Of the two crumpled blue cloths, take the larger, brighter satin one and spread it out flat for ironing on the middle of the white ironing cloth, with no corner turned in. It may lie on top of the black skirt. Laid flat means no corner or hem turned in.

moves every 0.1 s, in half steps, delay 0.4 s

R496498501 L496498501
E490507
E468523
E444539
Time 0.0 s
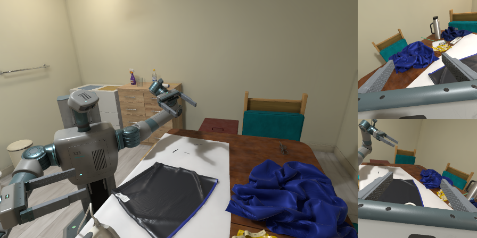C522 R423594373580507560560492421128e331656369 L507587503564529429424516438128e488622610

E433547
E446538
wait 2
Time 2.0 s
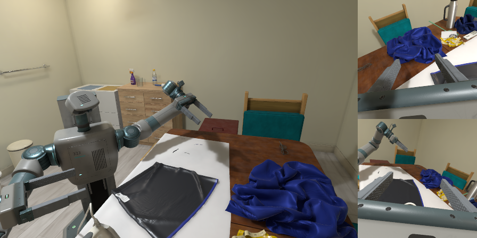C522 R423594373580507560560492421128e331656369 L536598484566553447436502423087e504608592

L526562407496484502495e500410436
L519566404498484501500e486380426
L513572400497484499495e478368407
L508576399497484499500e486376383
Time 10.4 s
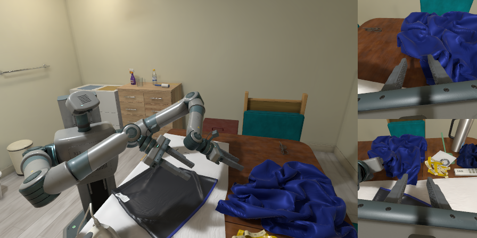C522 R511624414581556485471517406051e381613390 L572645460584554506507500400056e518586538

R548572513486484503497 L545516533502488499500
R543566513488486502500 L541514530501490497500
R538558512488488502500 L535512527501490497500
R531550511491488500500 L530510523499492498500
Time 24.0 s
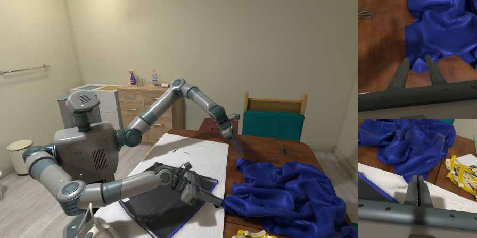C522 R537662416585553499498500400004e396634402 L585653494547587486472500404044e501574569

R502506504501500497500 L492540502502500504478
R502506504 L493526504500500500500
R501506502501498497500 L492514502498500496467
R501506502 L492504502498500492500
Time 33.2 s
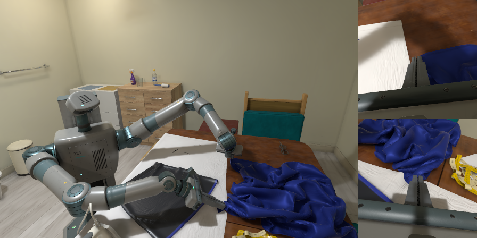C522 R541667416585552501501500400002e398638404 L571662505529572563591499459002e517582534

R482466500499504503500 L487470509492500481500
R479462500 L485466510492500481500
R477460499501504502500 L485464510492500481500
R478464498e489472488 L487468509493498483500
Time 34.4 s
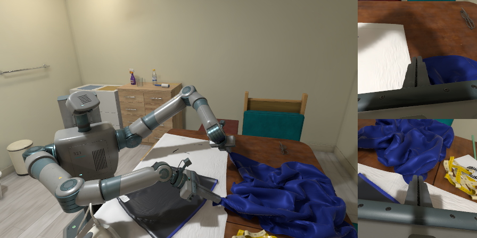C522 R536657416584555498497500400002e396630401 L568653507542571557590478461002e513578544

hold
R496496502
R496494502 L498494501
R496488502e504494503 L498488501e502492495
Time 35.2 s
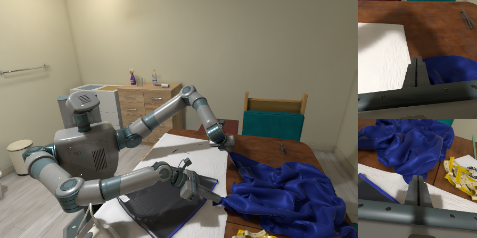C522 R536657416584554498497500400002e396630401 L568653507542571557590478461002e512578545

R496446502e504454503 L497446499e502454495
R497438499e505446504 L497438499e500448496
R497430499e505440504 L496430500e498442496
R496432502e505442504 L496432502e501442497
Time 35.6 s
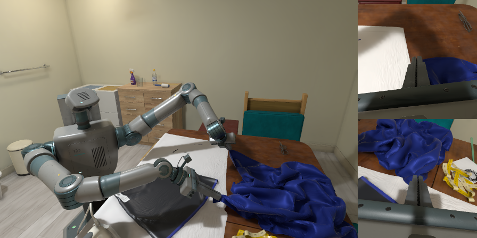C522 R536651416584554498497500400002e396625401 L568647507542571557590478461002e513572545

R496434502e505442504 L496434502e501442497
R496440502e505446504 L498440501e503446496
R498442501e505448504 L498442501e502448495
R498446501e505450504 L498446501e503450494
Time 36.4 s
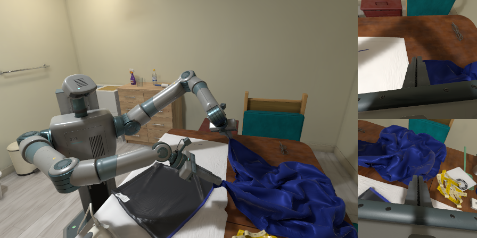C522 R536633416584554498497500400002e396606401 L568628507542571557590478461002e512554545

R496442500e505446504 L498440501e502446495
R496444502e505448504 L498444501e503448494
R496442502e505446504 L496442502e502446495
R496440502e505448504 L496442502e502448495
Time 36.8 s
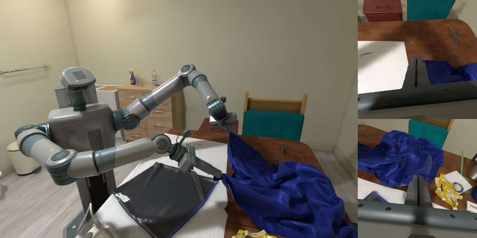C522 R536624416584554498497500400002e396597401 L568619507542571557589478461002e512545545

R496444502e505450504 L496444502e503450496
R496446502e505452504 L496446502e503450494
R498444501e505448504 L497442499e503448494
R498442501e505448504 L497442499e503446494
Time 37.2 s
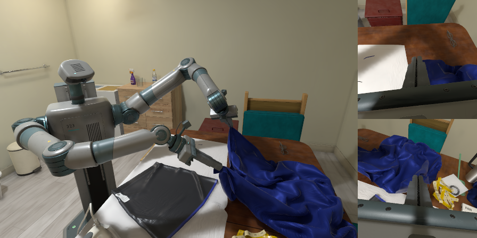C522 R536615416584555498497500400002e396588401 L568611507542571557590478461002e512536545

R496442502e505446504 L497440499e503446494
R496438502e505446504 L496438502e503446496
R496440500e505446504 L496440502e503446496
R496440500e505446504 L496442502e503446496
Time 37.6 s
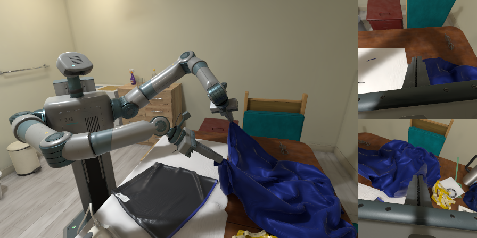C522 R536606416584554498497500400002e396580401 L568602507542571557589478461002e512528545

R496440502e505446504 L496442502e503446494
R496440502e505444504 L496440502e502444495
R496442502e505446504 L496440502e502446495
R496444502e505448504 L496442502e503448494
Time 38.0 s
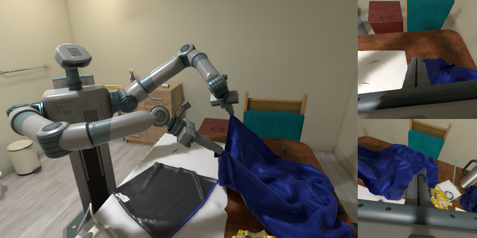C522 R536597416584555498497500400002e396570401 L568593507542571557589478461002e512518545

R496440502e505448504 L496440502e503446494
R496440500e505446504 L498440501e503444494
R496436500e505444504 L498438501e503444494
R496440502e505444504 L496440502e503444494
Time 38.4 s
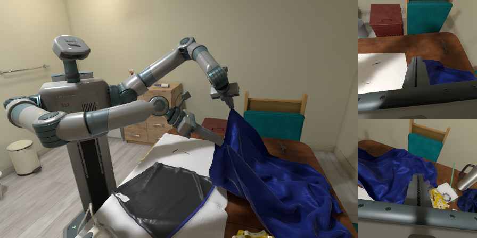C522 R536587416584554498497500400002e396561401 L568583507542571557590478461002e512509545

R496438502e505444504 L496436500e502444495
R496440502e506446506 L496438500e502446495
R496442502e505448504 L496440502e502448495
R496444502e505450504 L496446502e503450494
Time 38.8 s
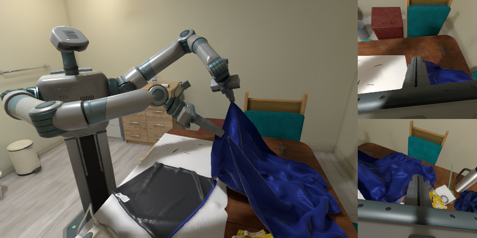C522 R536579416584555498497500400002e396552401 L568574507542571557590478461002e512500545

R496444502e505450504 L496446502e503448494
R496444502e505448504 L496444502e503448494
R496446502e505450504 L496446502e503448494
R494452501e505454504 L496450502e505452493
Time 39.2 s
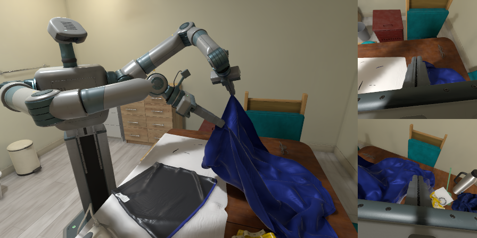C522 R536570416584554498497500400002e396543401 L568565507542571557590478461002e512491545

R494458501e505460504 L496458502e507458492
R496468500e505470504 L496468500e505468493
R496476502 L497476499e505480493
hold
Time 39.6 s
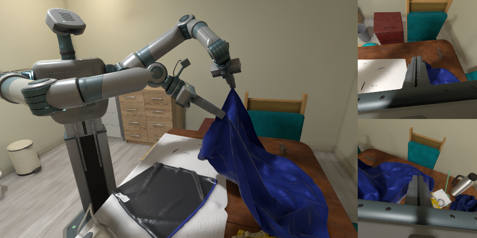C522 R536562416584554498497500400002e396535401 L568557507542571557590478461002e512482545

hold
L496494502
hold
hold
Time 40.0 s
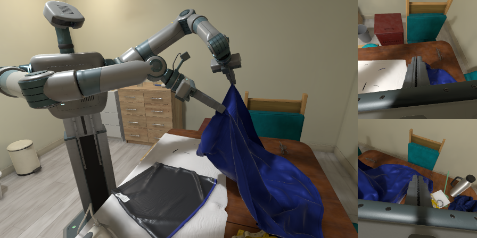C522 R536558416584555498497500400002e396530401 L568553507542571557590478461002e513478545

hold
R496494500 L496494502
R496484500e506492506 L496484502e502490495
R496470500e506476506 L496470502e502476495
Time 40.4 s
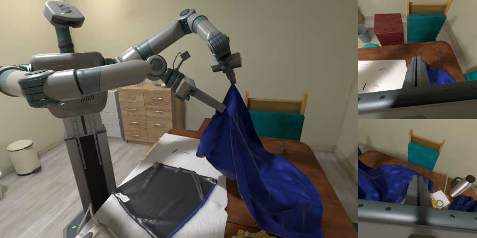C522 R536558416584555498497500400002e396530401 L568553507542571557590478461002e513478545

R496452502e506460506 L496452502e502458495
R495436503e506446506 L495436503e502446495
R495426503e506438506 L495426503e499440494
R495432503e506442506 L496432502e501442493
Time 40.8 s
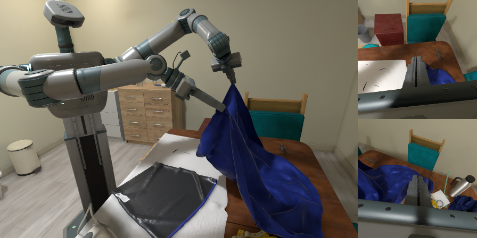C522 R536556416584555498497500400002e395529401 L568552507542571557589478461002e512476545

R496436502e506444506 L496436500e501444493
R496442502e506448506 L496442500e503448492
R496444502e506448506 L497444499e503450494
R496446500e505450504 L496446502e503450494
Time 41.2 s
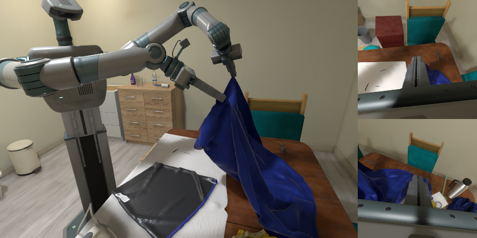C522 R536546416584554498497500400002e395519401 L568541507542571557589478461002e512467545

R494444501e505450504 L496444502e503450494
R494446501e506452506 L495444503e503450494
R495448503e506452506 L496446502e503450494
R496456502e506458506 L496456502e507454492
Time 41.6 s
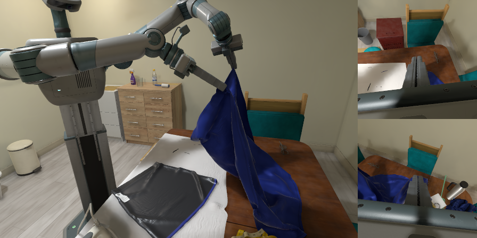C522 R536537416584555498497500400002e396510401 L568533507542571557590478461002e512458545

Re506470506 L496472502e507468492
hold
R496494502
hold
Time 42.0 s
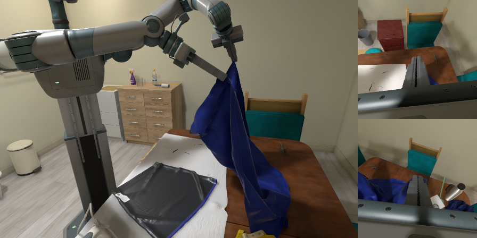C522 R536528416584555498497500400002e395502401 L568524507542571557590478461002e512450545

hold
hold
hold
hold
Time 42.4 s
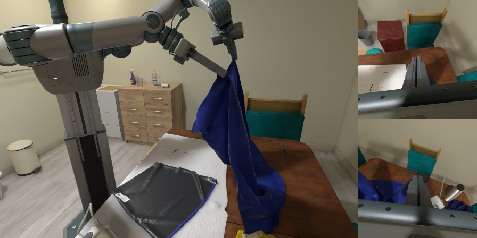C522 R536528416584555498497500400002e396500401 L568524507542571557590478461002e513448545

hold
hold
hold
hold
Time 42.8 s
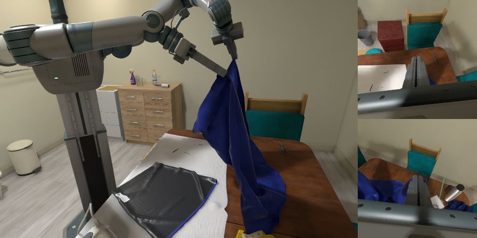C522 R536527416584555498497500400002e395500401 L568523507542571557589478461002e512448545

hold
hold
hold
hold
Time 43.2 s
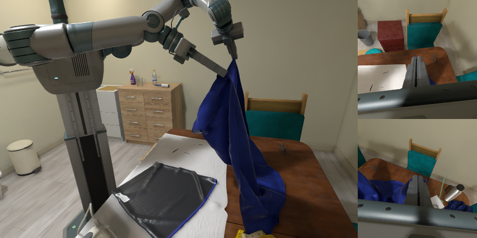C522 R536527416584555498497500400002e395500401 L568523507542571557590478461002e512448545

hold
hold
hold
hold
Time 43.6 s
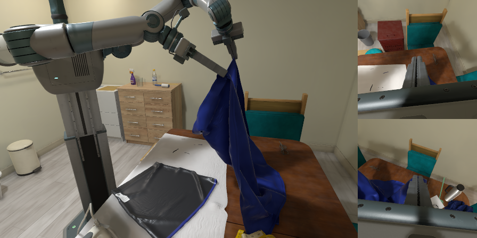C522 R536527416584555498497500400002e395500401 L568523507542571557590478461002e512448545

hold
R486482496 L497484515498500496500
R477468492499502498500 L498470530494500494500e484484529
R467450486 L498456548492498489500e468470546
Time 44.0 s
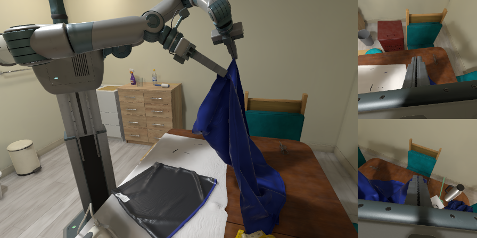C522 R536527416584555498497500400002e395500401 L568523507542571557590478461002e512448545

R460440485501502497500 L499446562491498487500e461468559
R456432480501502497500 L497438572490496485500
R454428477501502497500 L499434575487496484500
R453428475501502497500 L501436579487496484500
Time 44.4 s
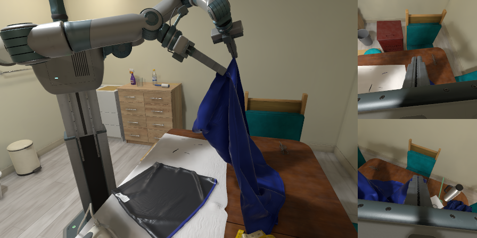C522 R534524414584554497497500400002e393498399 L569520510544571555589475462002e510446550

R452428473501504497500 L503438578489498483500
R449436473498504496500 L502442576489498483500
R448442471 L500448572489498483500
R446450467498502496500 L498454569489498483500
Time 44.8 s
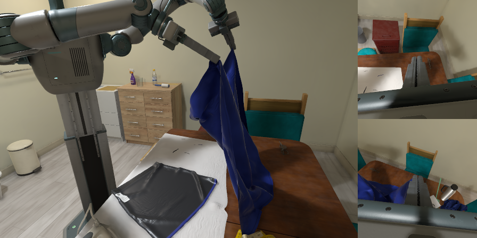C522 R527513411585553496496500400002e388492394 L569511522549571551587465466002e503442564

R446458467500502496500 L499460566488500481500
R444464462500502496500 L499464566488500481500
R443466456500504496500 L499468566488502481500e454524576
R441466452500504496500 L497468567488502481500e454528576
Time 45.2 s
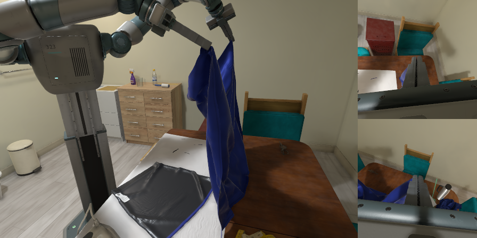C522 R519503405586551494494500400002e381488389 L570502535556569546583453469002e494442577

R440468450499502494500 L499470566487502480500
R442470449499502494500 L498472564488502481500
R442472449499502494500 L496474561488502481500
R446476454502502495500 L497474554489502483500
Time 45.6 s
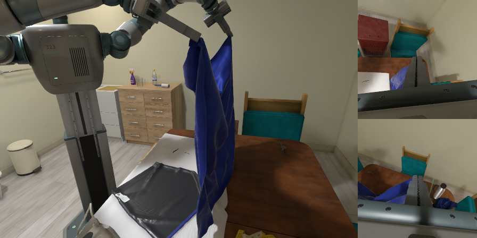C522 R511499399587549493492500400002e373486383 L570497544562566541578444472002e486445590

R452478455500502496500 L497478549490502485500
R459482465500502496500 L497480542491502487500
R467484472 L498484535494502489500
R478490484
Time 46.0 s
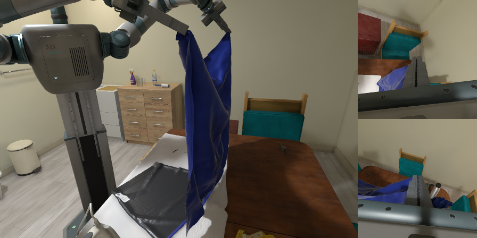C522 R502494391588546492491500400002e363487378 L570493554569562536572435475002e477448601

L498494513498500496500
R494496497
hold
hold
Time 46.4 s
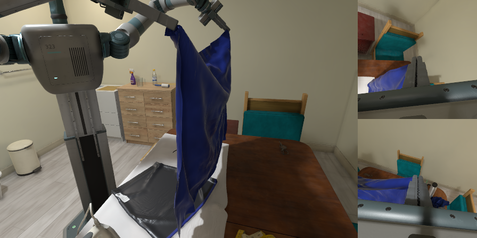C522 R497492386589545491490500401002e357487375 L570491560574559533567430477002e471451607

hold
R495496503
L494496501
R493498504 L494494501
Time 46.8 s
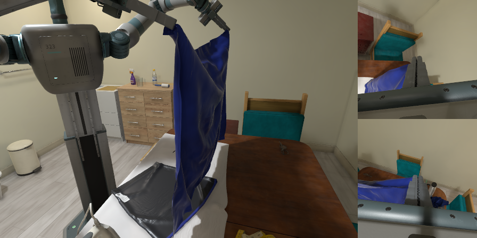C522 R497492385589545491490500401002e357487375 L571491560574559533567429477002e470451607

L494494501
R495498503
hold
hold
